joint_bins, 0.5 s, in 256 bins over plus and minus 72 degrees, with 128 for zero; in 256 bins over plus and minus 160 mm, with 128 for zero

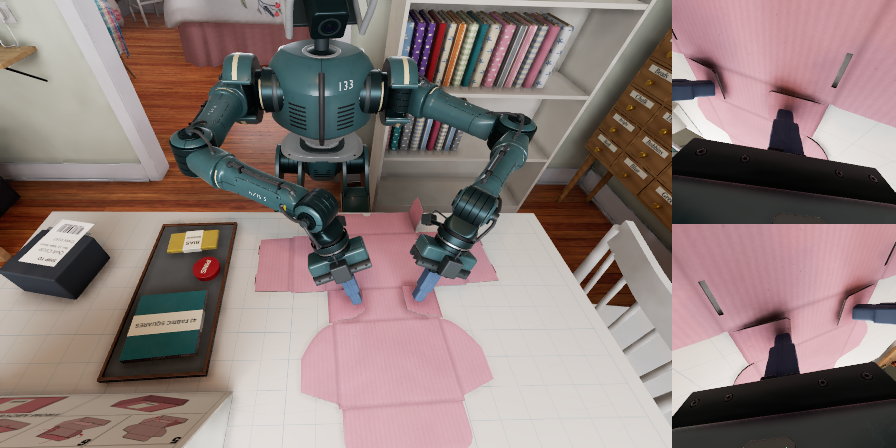R joints 92 9 -91 68 87 -61 55, 592 69 26, 31 37 -88, -16 93 33, 0. L joints 90 49 -89 88 93 -62 37, 587 202 25, 34 -35 -87, 9 94 -34, 0. Torso joints 266. Base. Camera 902 3 584, -67 4 -74, 3 100 3

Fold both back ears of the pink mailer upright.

138 125 131 124 133 115 129 0 140 127 128 130 130 115 133 0 128 128 128 128
